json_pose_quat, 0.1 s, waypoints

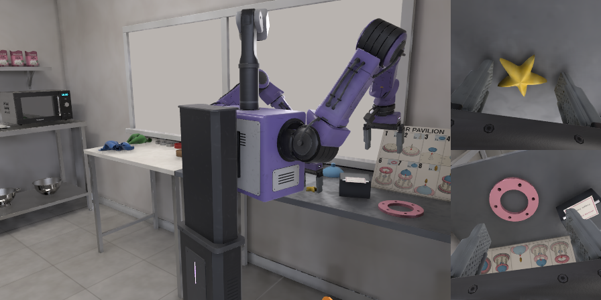R 467 -216 251, 20 5 -98, -21 98 0, 94. L 503 121 14, 11 1 -99, -6 100 0, 77. Base. Camera -669 -851 505, 58 79 -21, 80 -59 -2
{"right": {"position": [0.467, -0.216, 0.251], "rotation": [0.104, -0.106, 0.989, 0.012], "gripper": 0.094}, "left": {"position": [0.503, 0.121, 0.014], "rotation": [0.054, -0.029, 0.998, 0.002], "gripper": 0.077}, "base": [0.000, 0.000, 0.000]}

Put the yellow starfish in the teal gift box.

{"right": {"position": [0.467, -0.215, 0.251], "rotation": [0.103, -0.106, 0.989, 0.012]}, "left": {"gripper": 0.048}}
